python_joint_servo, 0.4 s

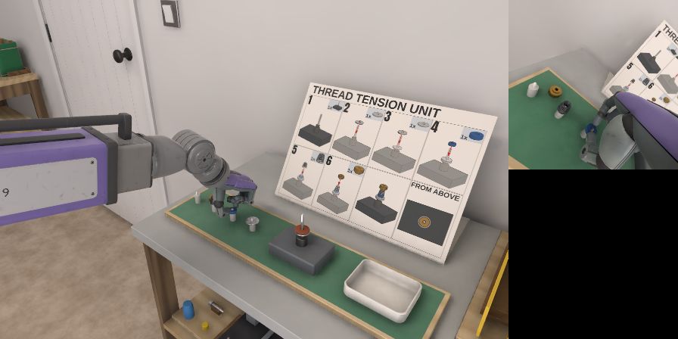R joints -2 77 43 5 -41 -9, 668 49 35, -1 0 -100, 99 14 0, 0, tips 18 33 104, 19 62 105, 7 33 70, -7 29 65, -17 31 57. Torso joints 651. Base. Camera 239 -523 531, 58 66 -48, 74 -67 -3
arm.servo_j([-0.035, 1.351, 0.043, 0.095, -0.714, -0.152])
arm.gripper.move(0.000)
arm.move_thumb(0.018, 0.033, 0.104)
arm.move_index(0.019, 0.062, 0.105)
arm.move_middle(0.007, 0.033, 0.070)
arm.move_ring(-0.007, 0.029, 0.065)
arm.move_little(-0.017, 0.031, 0.057)
torso.move(0.651)
base.move(0.000, 0.000, 0.000)

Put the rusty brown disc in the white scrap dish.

arm.servo_j([-0.033, 1.381, 0.039, 0.094, -0.744, -0.152])
arm.gripper.move(0.012)
arm.move_thumb(0.017, 0.023, 0.104)
arm.move_index(0.017, 0.071, 0.106)
arm.move_middle(0.007, 0.034, 0.081)
arm.move_ring(-0.008, 0.029, 0.068)
arm.move_little(-0.017, 0.031, 0.062)
